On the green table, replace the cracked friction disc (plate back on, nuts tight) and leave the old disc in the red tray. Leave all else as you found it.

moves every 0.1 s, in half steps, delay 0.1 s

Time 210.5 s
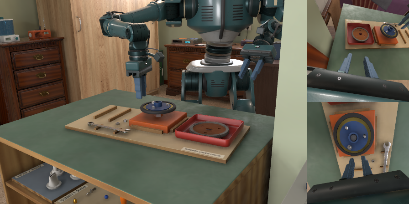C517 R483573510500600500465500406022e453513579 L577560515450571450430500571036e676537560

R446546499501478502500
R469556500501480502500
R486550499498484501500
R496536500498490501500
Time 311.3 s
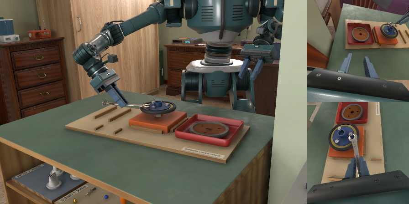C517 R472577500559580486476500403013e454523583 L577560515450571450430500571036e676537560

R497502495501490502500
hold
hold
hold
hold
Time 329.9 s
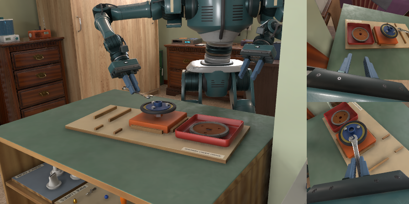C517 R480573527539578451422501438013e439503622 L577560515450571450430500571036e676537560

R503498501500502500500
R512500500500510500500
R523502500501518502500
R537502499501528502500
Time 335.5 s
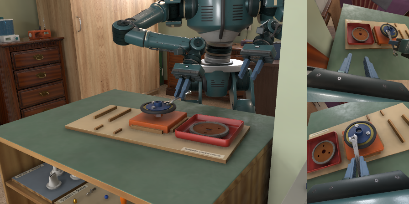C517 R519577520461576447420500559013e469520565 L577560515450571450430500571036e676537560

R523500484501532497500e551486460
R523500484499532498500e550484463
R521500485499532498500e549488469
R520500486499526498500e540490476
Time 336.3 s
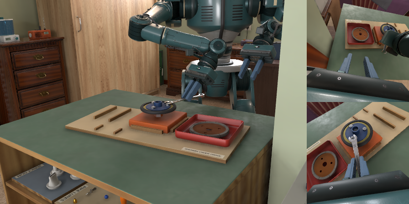C517 R524578515444575466447500585013e485516553 L577560515450571450430500571036e676537560

R507498503499494498500e496484498
R504498507499486498500e492474498
R502498508499486498500e487476501
R501498506499490498500
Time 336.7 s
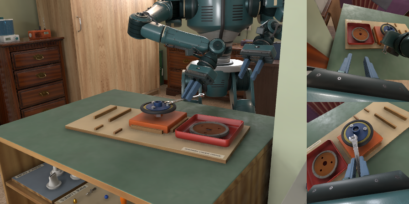C517 R524578515446575463444500583013e484513552 L577560515450571450430500571036e676537560

R502500503
R506498506500496500500
R507496512500494500500
R506494518500488500500
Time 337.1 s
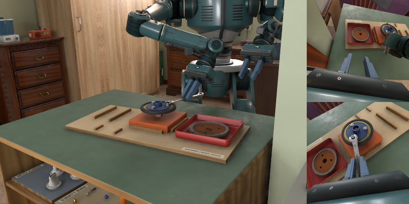C517 R524577517447576461441500581013e483512553 L577560515450571450430500571036e676537560

R493496527500474500500
R479496531500460500500
R463498531500448500500
R454500528499438503500
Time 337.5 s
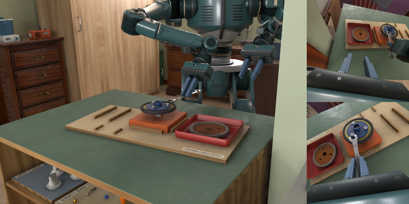C517 R523576522456576452427501568013e477510556 L577560515450571450430500571036e676537560

R446500523499434503500
R444500515500434500500
R444500508500434500500e400474634
R449498505500440500500e421494640
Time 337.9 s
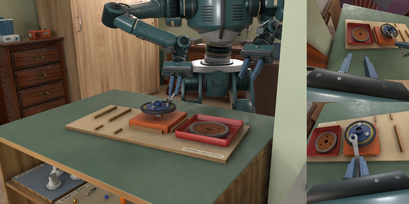C517 R512576527483576437404500526013e455502575 L577560515450571450430500571036e676537560

R462498502500454500500e449506614
R473500497500470500500e472506575
R486500497498486501500
hold
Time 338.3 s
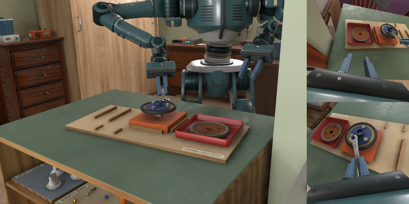C517 R504576528506576435400501491013e443502598 L577560515450571450430500571036e676537560

hold
hold
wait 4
R497500499
hold
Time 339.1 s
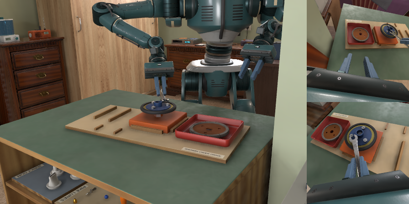C517 R504576528507576435400500490013e443502599 L577560515450571450430500571036e676537560

R500500500
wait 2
R502504499
R503508498503500501500
R503510498
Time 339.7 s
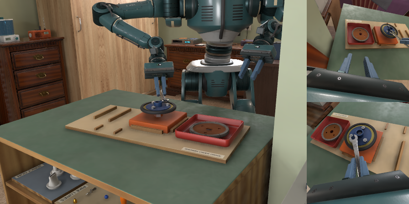C517 R504577528507576435400500490013e443502599 L577560515450571450430500571036e676537560

R503508498
R504506495
R503500493
R500500493
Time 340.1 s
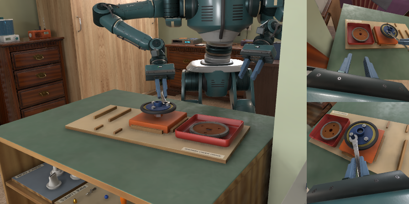C517 R505579527507576436400500490013e443503597 L577560515450571450430500571036e676537560

R500498493
R500498496
R497498495
R500500496
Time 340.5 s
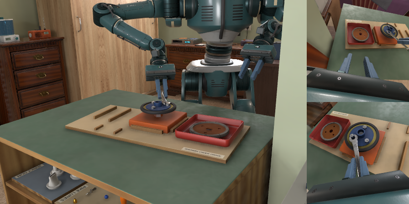C517 R505579526507576436401500490013e444503596 L577560515450571450430500571036e676537560

R501500495
hold
R499500498500502500500
hold
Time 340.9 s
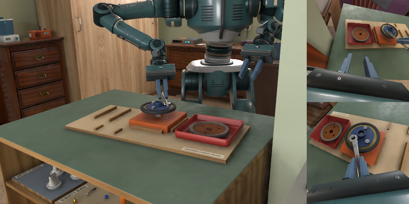C517 R505579525507576436401500490013e444503595 L577560515450571450430500571036e676537560

hold
R501498497
R501498495503502501500
R505498492
R505498492503504501500
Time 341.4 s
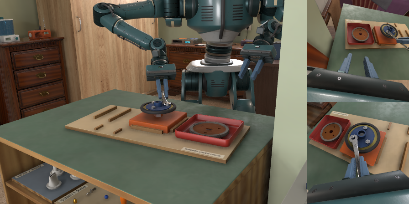C517 R505578524506577437400500490013e444503595 L577560515450571450430500571036e676537560

R510498497502512499500
R513498499500520500500
R519500500500526500500
R523500500501530497500
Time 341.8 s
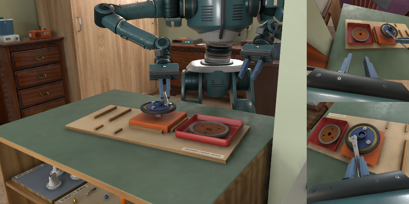C517 R507578523499578437400499500013e446504590 L577560515450571450430500571036e676537560

R528502500501532497500e532514444
R530502499501532497500e539514440
R531502498501532497500e540514441
R530502496501532497500
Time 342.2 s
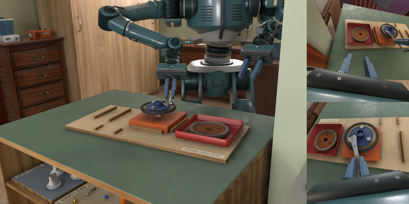C517 R511578523485578439403499523013e452506579 L577560515450571450430500571036e676537560

R529502494500532496500
R531502493500534496500
R530502492500534496500
R530502492501532497500
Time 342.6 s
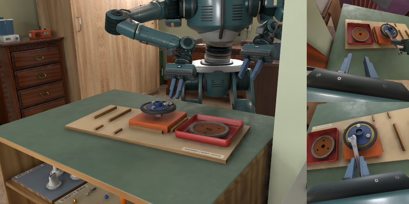C517 R515578522471577444410499544013e460510569 L577560515450571450430500571036e676537560

R525502492500526496500
R524502493500518496500
R519500496500510496500
hold
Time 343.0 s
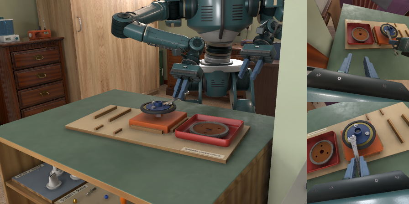C517 R517578520463577449418498558013e467513563 L577560515450571450430500571036e676537560

hold
R508500502498492497500
R503500505498484497500
R499500505501486497500
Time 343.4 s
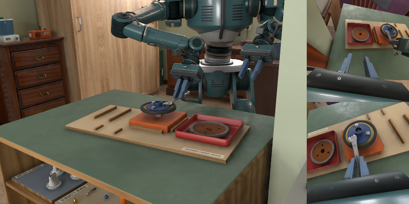C517 R518578520465577447416500554013e467513564 L577560515450571450430500571036e676537560

R499500505502488499500
R500500504
R502498508
R504494511
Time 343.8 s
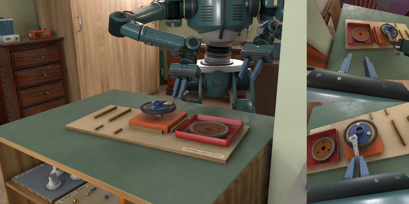C517 R517578522469578446413500549013e464512566 L577560515450571450430500571036e676537560

R504490511e499490498
R504482511
R503476510
R500476507
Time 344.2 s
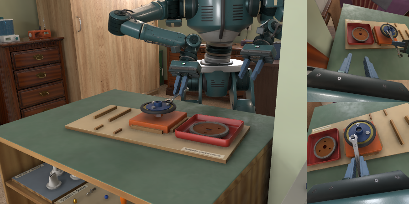C517 R518575524469578445413500549013e464511566 L577560515450571450430500571036e676537560

R499480503
R500488500
R499496498
R493498497500494500500
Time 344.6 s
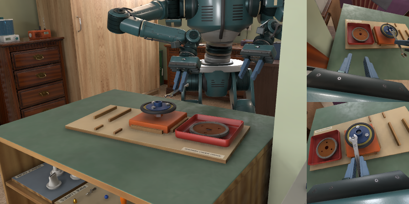C517 R518572525469578445413500549013e463509566 L577560515450571450430500571036e676537560

R483498491500488500500
R463498485500476500500
R444498475497462499500
R425498468497446499500
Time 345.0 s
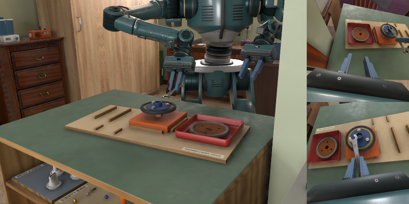C517 R512571522477578442407500537013e458507572 L577560515450571450430500571036e676537560

R415496467498438501500e429464624
R411494467498436501500e445466619
R416496468500438500500e466470592 Le500502500
R430496472497450499500e483478557 Le500502500
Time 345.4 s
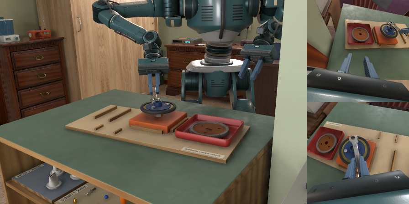C517 R495571515505578437400500493013e444500596 L577560515450571450430500571036e676537560

R448496475497462499500
R458500481498468501500
R460502480498470501500
R458504476499470503500
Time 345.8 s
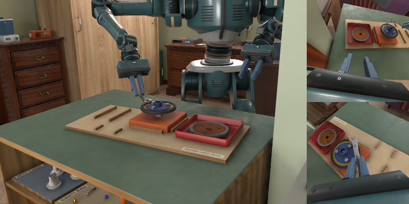C517 R483571510523577440406501465013e441496604 L577560515450571450430500571036e676537560

R458508472501470502500e501512486
R459510471501470502500e503526482 Le500500500
R459512471501470502500e507532477 Le500500500
R452514463501466502500e514538461
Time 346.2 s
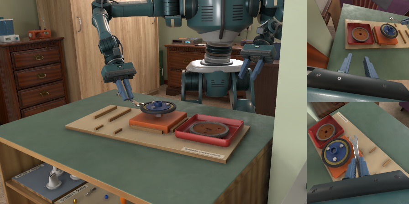C517 R474573504534578447416500446013e442498601 L577560515450571450430500571036e676537560

R446522456501460502500
R447528457500462500500
R453532460498468501500
R460538468499474503500
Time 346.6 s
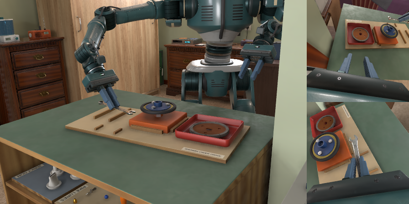C517 R463578495547578459434501425013e447507589 L577560515450571450430500571036e676537560

R471548478499482503500
R480554486499490503500
R488548495
R496536500
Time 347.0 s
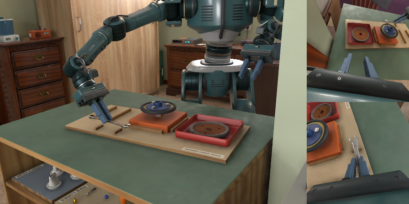C517 R458588491551579465444500417013e458517575 L577560515450571450430500571036e676537560

R498522501500500500500
R499510498
R499504498
hold
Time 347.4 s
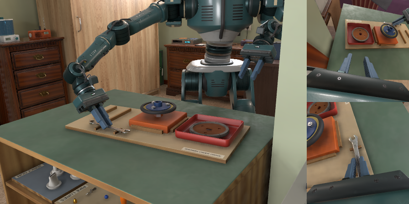C517 R458592491551578465444500417013e462521571 L577560515450571450430500571036e676537560

hold
R500504500501500502512
hold
hold
hold
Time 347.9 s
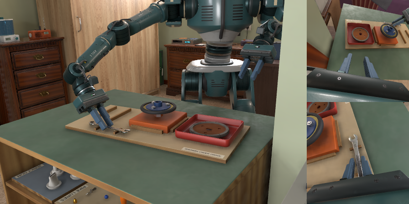C517 R457593491551579465444500417024e462521571 L577560515450571450430500571036e676537560

R499498498
R497492499
R498486501
R497474507
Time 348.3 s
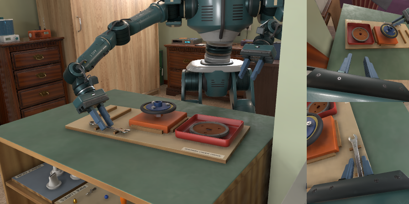C517 R457592491551579465444500417025e462521571 L577560515450571450430500571036e676537560

R497460514500500500536
R496442521
R499428529
R500420539
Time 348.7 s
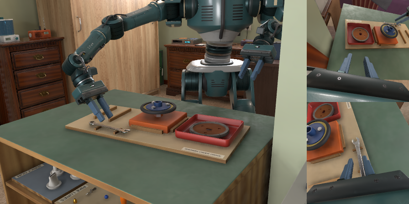C517 R457584493551579465444500417033e454514578 L577560515450571450430500571036e676537560

R503416545
R503424540
R502438534
R501458525
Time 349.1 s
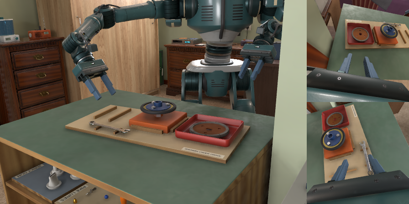C517 R457567502551579465444500417061e445504592 L577560515450570450430500571036e676537560

R502474515
R501488506
hold
R500500500
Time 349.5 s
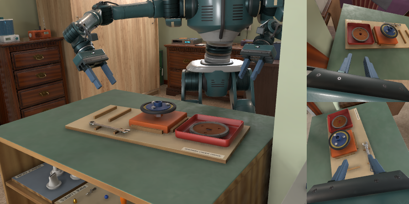C517 R457560506551579465444500417061e443502597 L577560515450571450430500571036e676537560

hold
hold
hold
hold
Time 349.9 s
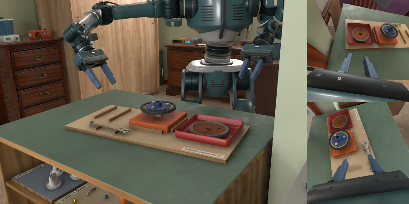C517 R457560506551579465444500417061e443502597 L577560515450571450430500571036e676537560

hold
hold
hold
hold
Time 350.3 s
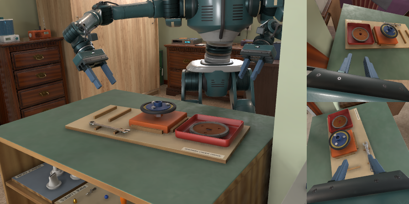C517 R457560506551579465444500417061e443502597 L577560515450571450430500571036e676537560

done
